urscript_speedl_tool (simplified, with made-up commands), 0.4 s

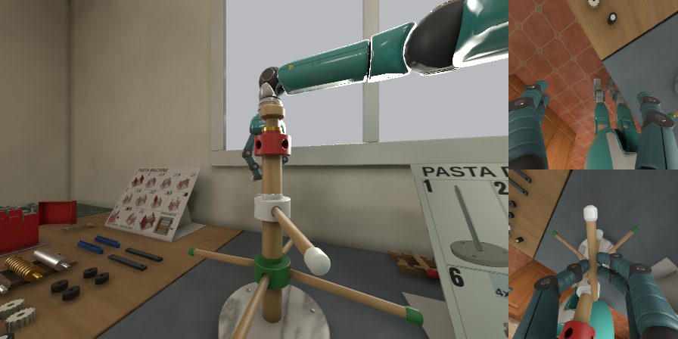R 20 10 391, -12 98 -17, 94 16 29, 8, tips 0 -13 145, 12 12 146, -12 12 146. L -311 66 87, 1 100 0, 86 0 51, 126, tips 0 75 145, 12 -74 147, -12 -74 147. Base. Head -31 0. Camera 255, 0 0 100, 100 0 0

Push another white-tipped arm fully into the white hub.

right: speedl(in_tool([-0.049, -0.248, 0.059, 0.09, -0.41, -1.46]), a=5)
right: rq_move(255)
right: set_thumb([0.000, 0.000, 0.000])
right: set_index([0.000, 0.000, 0.000])
right: set_middle([0.000, 0.000, 0.000])
left: speedl(in_tool([0.000, 0.000, 0.000, 0.00, 0.00, 0.00]), a=5)
left: rq_move(0)
left: set_thumb([0.000, 0.000, 0.000])
left: set_index([0.000, 0.000, 0.000])
left: set_middle([0.000, 0.000, 0.000])
set_base([0.000, 0.000, 0.000])
set_head([0.00, 0.00])
